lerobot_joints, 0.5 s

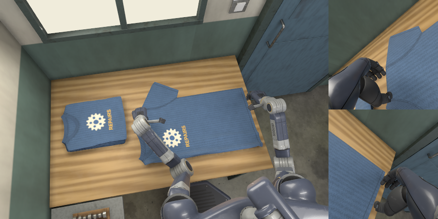R joints 47 42 -42 89 29 -82 2, 570 -321 89, 0 0 -100, 100 1 0, 45, tips 15 17 124, 21 77 126, 4 77 126, -12 78 122, -28 79 110. L joints -17 42 44 91 -11 -89 -31, 568 287 89, -1 0 -100, -100 0 1, 45, tips 15 -17 124, 21 -77 125, 4 -77 125, -13 -77 122, -27 -80 110. Torso joints 510. Base. Camera 103 273 1314, 38 -8 -92, -16 -99 2
{"right_j1.pos": 47.1, "right_j2.pos": 42.4, "right_j3.pos": -42.4, "right_j4.pos": 88.6, "right_j5.pos": 29.3, "right_j6.pos": -81.7, "right_j7.pos": 2.4, "right_grip.pos": 47, "right_thumb_x.pos": 15.4, "right_thumb_y.pos": 17.0, "right_thumb_z.pos": 124.4, "right_index_x.pos": 20.8, "right_index_y.pos": 76.6, "right_index_z.pos": 125.9, "right_middle_x.pos": 3.8, "right_middle_y.pos": 76.7, "right_middle_z.pos": 125.6, "right_ring_x.pos": -12.5, "right_ring_y.pos": 77.9, "right_ring_z.pos": 121.5, "right_little_x.pos": -27.9, "right_little_y.pos": 79.4, "right_little_z.pos": 109.6, "left_j1.pos": -16.5, "left_j2.pos": 41.8, "left_j3.pos": 44.5, "left_j4.pos": 91.0, "left_j5.pos": -11.3, "left_j6.pos": -88.8, "left_j7.pos": -31.4, "left_grip.pos": 47, "left_thumb_x.pos": 15.1, "left_thumb_y.pos": -16.8, "left_thumb_z.pos": 124.2, "left_index_x.pos": 20.8, "left_index_y.pos": -76.8, "left_index_z.pos": 125.3, "left_middle_x.pos": 3.9, "left_middle_y.pos": -76.5, "left_middle_z.pos": 125.1, "left_ring_x.pos": -12.5, "left_ring_y.pos": -77.3, "left_ring_z.pos": 121.6, "left_little_x.pos": -27.5, "left_little_y.pos": -79.7, "left_little_z.pos": 109.6, "t1.pos": 510.0, "forward.pos": 0.0, "left.pos": 0.0, "turn_left.pos": 0.0}

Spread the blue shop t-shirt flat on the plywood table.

{"right_j1.pos": 44.1, "right_j2.pos": 40.5, "right_j3.pos": -42.9, "right_j4.pos": 78.9, "right_j5.pos": 27.2, "right_j6.pos": -71.4, "right_j7.pos": 0.5, "right_grip.pos": 47, "right_thumb_x.pos": 15.5, "right_thumb_y.pos": 16.7, "right_thumb_z.pos": 124.5, "right_index_x.pos": 20.8, "right_index_y.pos": 76.8, "right_index_z.pos": 125.9, "right_middle_x.pos": 3.8, "right_middle_y.pos": 76.5, "right_middle_z.pos": 125.8, "right_ring_x.pos": -12.5, "right_ring_y.pos": 77.7, "right_ring_z.pos": 121.5, "right_little_x.pos": -27.8, "right_little_y.pos": 79.3, "right_little_z.pos": 109.6, "left_j1.pos": -15.5, "left_j2.pos": 39.8, "left_j3.pos": 44.8, "left_j4.pos": 81.1, "left_j5.pos": -9.5, "left_j6.pos": -77.6, "left_j7.pos": -30.7, "left_grip.pos": 47, "left_thumb_x.pos": 15.2, "left_thumb_y.pos": -16.4, "left_thumb_z.pos": 124.2, "left_index_x.pos": 20.8, "left_index_y.pos": -77.0, "left_index_z.pos": 125.3, "left_middle_x.pos": 3.9, "left_middle_y.pos": -76.5, "left_middle_z.pos": 125.1, "left_ring_x.pos": -12.6, "left_ring_y.pos": -77.0, "left_ring_z.pos": 121.5, "left_little_x.pos": -27.5, "left_little_y.pos": -79.5, "left_little_z.pos": 109.6, "t1.pos": 510.0, "forward.pos": 0.0, "left.pos": 0.0, "turn_left.pos": 0.0}
